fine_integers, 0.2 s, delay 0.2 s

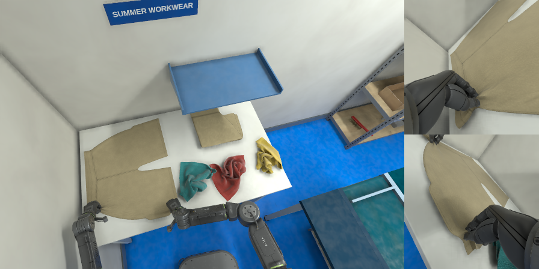R 490 170 14, 0 1 -100, 90 44 0, 0, tips 13 34 105, 18 46 106, 4 47 106, -11 39 102, -23 39 92. L 556 549 15, 0 0 -100, -99 -16 0, 0, tips 13 -32 106, 18 -44 106, 4 -44 106, -11 -40 103, -24 -40 92. Base. Camera 301 108 1214, 45 -14 -88, -19 -98 6
49042,16957,1442,-16657,-26614,-93,0,1327,3357,10543,1801,4558,10622,432,4664,10605,-1057,3871,10187,-2326,3950,9186,55616,54915,1511,-23862,20397,-5,0,1338,-3185,10555,1831,-4422,10593,412,-4428,10613,-1094,-3978,10321,-2354,-3998,9166,0,0,0

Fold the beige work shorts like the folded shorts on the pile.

49288,16949,2442,-16640,-26836,-452,0,2092,8026,7086,1511,1744,9011,413,3157,9739,-1046,3911,10260,-2315,3946,9186,55762,55003,1756,-23782,20340,-69,0,2032,-7856,7175,1462,-1833,9083,437,-3000,9754,-1052,-3804,10243,-2345,-3995,9166,4,-1,-1
